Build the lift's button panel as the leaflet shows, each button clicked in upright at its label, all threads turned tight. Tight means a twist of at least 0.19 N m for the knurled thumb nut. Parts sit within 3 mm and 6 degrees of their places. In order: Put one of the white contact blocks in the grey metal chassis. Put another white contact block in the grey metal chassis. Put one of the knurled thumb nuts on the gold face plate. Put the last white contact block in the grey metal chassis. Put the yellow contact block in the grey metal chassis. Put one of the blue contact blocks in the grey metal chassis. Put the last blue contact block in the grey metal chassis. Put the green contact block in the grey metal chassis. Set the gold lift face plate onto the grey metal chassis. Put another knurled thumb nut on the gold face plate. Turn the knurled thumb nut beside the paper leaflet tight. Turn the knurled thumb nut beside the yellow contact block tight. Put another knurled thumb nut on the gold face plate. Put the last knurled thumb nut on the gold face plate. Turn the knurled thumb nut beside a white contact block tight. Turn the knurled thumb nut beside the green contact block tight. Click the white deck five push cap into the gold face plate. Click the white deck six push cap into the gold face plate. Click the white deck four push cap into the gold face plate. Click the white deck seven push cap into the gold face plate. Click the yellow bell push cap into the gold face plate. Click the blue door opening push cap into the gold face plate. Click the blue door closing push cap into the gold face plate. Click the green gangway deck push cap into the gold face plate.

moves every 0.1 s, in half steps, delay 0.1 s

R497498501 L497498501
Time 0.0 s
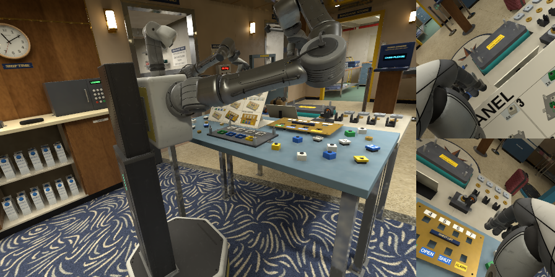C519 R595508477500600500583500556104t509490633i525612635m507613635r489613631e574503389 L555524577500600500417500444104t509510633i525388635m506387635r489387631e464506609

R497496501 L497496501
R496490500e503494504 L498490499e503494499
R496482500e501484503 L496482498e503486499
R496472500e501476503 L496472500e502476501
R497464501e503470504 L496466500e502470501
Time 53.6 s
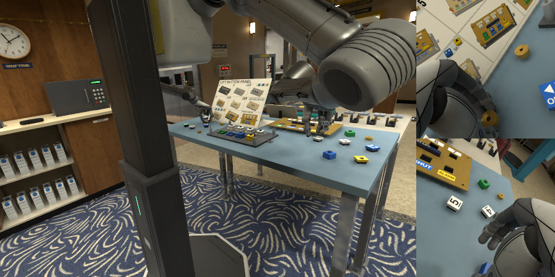C519 R596565425499600499593502536043t514521634i525581636m507581635r489544571e560505328 L490584579500600500402500479017t516468634i526434635m508434635r489454560e389498549

R533534464501506498500 Lt495481494
R513524485 Lt495481494
R503510495 Lt495481494
Lt495481494
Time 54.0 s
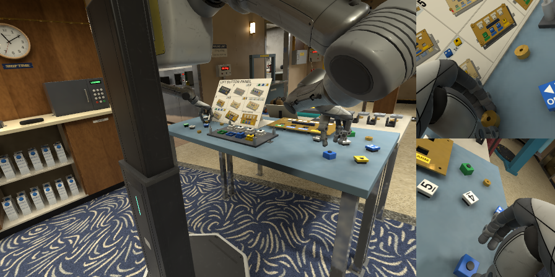C519 R604571417499600500595501531043t514521634i525581636m507581635r489544571e559501324 L490584579500600500402500479017t516468634i526434635m508434635r489454560e389498549

Lt495481494
Lt495481494
Lt495481494
Lt495481494
R496498499 Lt495481494
Lt495481494
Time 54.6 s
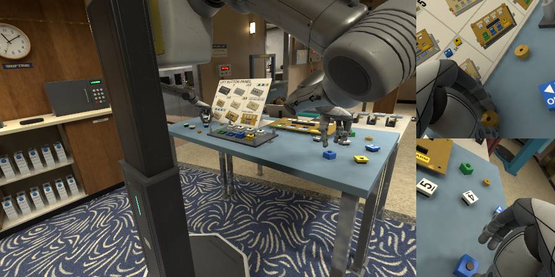C519 R604572416499600500595501531043t514521634i525581636m507581635r489544571e559502324 L490584579500600500402500479017t516468634i526434635m508434635r489454560e389498549

Lt495481494
Lt495481494
Lt495481494i498511496
R498512499500502500500 Lt495481494
R498534499 Lt495481494
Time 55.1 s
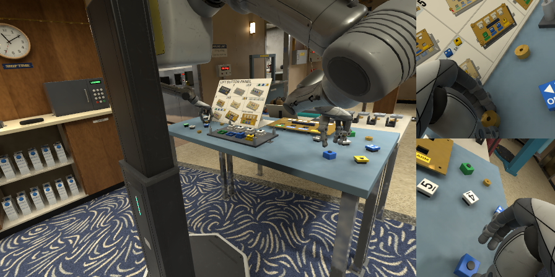C519 R604572417499600500595501530043t514521634i525581636m507581635r489544571e558502325 L490584579500600500402500479017t516468634i526434635m508434635r489454560e389498549

R498548499t500503500i500496500m500496500 Lt495481494
R498548499t501506500i500492500m500493500 Lt495481494
R500532497t501509501i500490500m500490500 Lt495481494
R500514497t502510501i500494500m500490500 Lt495481494
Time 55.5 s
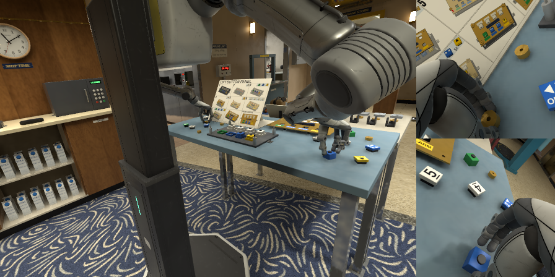C519 R604581417499600500595501530033t514525634i525575636m507575635r489544571e556506326 L490584579500600500402500479017t516468634i526434635m508434635r489454560e389498549

Rt501504500i500494500m500495500 Lt495481494
R498500499t500504498i500497499m500498499 Lt495481494
Rt501513496i499493498m500495497r500500498 Lt495481494
Rt502521494i499491497m500491496r500500497 Lt495481494
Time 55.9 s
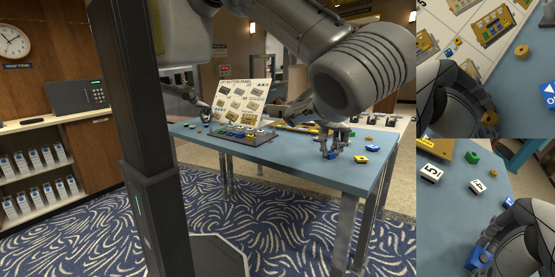C519 R604582417499600500595501530027t515528634i526570636m507571636r489544571e555507327 L490584579500600500402500479017t516468634i526434635m508434635r489454560e389498549

R498486499t502523493i499490497r500500497 Lt495481494
R498460499t502522493i498489496m499490496r500500497e515480493 Lt495481494
R499430509t502522493r500500497e527472493 Lt495481494
R496406527500498500500t502522494i498489497r500500497e541472505 Lt495481494
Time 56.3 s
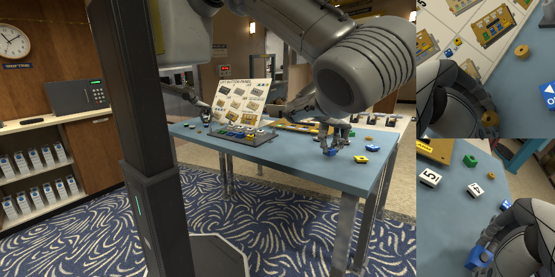C519 R604577417500600500595501530024t515530634i525570635m507571635r489544567e556506326 L490584579500600500402500479017t516468634i526434635m508434635r489454560e389498549

R493408559500494500500t502521494r500501497e550494530 Lt495481494
R490430593500490500500t502521493r500501497e554524566 Lt495481494
R481462616500488500500t502521494i499488497r500501497e549552594 Lt495481494
R469482623500488500500t502521494e537562607 Lt495481494
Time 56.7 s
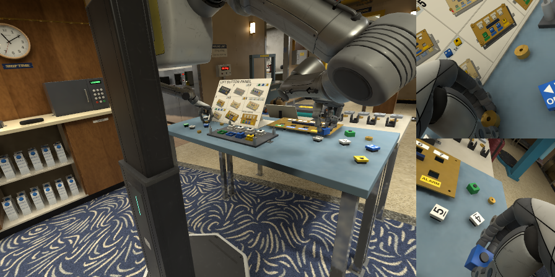C519 R602561431500600500594500534024t515530634i525571635m506571635r489545563e565505332 L490584579500600500402500479017t516468634i526434635m508434635r489454560e389498549

R450494619500486500500t502521494r500501498e521564608 Lt495481494
R429498607500484500500t502522493e506560602 Lt495481494
R413498595502484501500t502522493r500502499e493558596 Lt495481494
R402498585502486501500t501522493e485554590 Lt495481494
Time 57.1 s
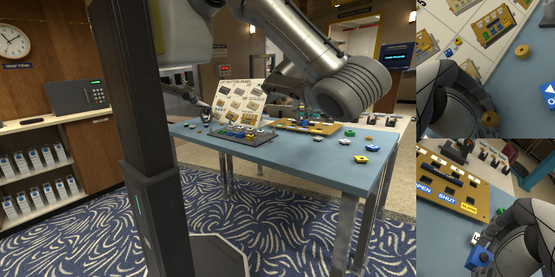C519 R589560457500600499589500545024t515530634i526570636m506571635r489546560e569520357 L490584579500600500402500479017t516468634i526434635m508434635r489454560e389498549

R394498577502486501500t501522493e476550589 Lt496481494
R390500571500486500500t501521493e468546586 Lt496481494
R388500567500486500500t501521493e464542585 Lt496481494m499507497
R386500566502488501500t501521493e460540587 Lt496481494
